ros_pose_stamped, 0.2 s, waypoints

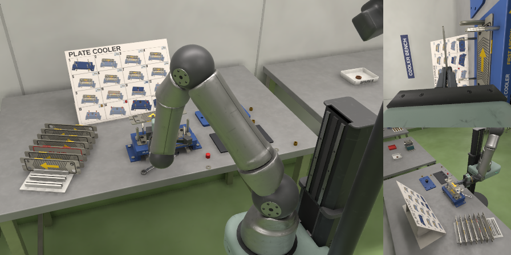R 214 -492 148, -22 -98 -5, -2 5 -100, 2. Camera 461 558 856, -27 -77 -57, -95 32 2
pose: {position: {x: 0.2139, y: -0.4922, z: 0.1481}, orientation: {x: -0.068, y: -0.720, z: 0.685, w: 0.085}}
gripper: {position: 0.0021}

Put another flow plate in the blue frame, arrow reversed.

pose: {position: {x: 0.2005, y: -0.4901, z: 0.1251}, orientation: {x: -0.089, y: -0.703, z: 0.700, w: 0.092}}
gripper: {position: 0.0003}
